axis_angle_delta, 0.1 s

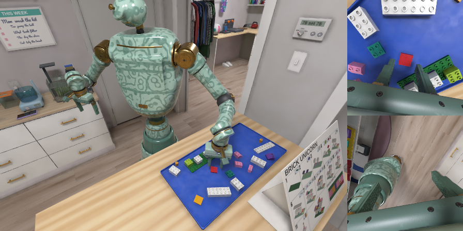R 241 -336 148, -3 0 -100, 0 -100 0, 110. L 335 448 52, 1 0 -100, 11 -99 0, 44. Base. Camera 826 426 686, -76 -27 -60, -32 95 -3

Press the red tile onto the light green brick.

right position: 0.0 0.0 0.0
left position: 0.0 -0.1 -0.2; rotation: 0.67 -0.15 -0.73 0.4
base: 0.0 0.0 0.0
